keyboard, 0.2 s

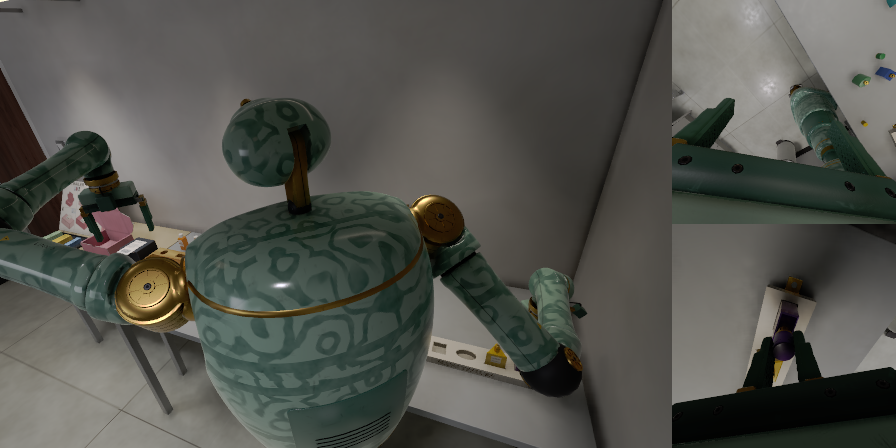R 464 782 646, -2 100 1, 13 1 -99, 22. L -572 395 753, 0 100 0, 95 0 31, 110. Base. Camera 899, -4 49 87, 100 8 0

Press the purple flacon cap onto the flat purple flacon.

R> f10 w1 x22
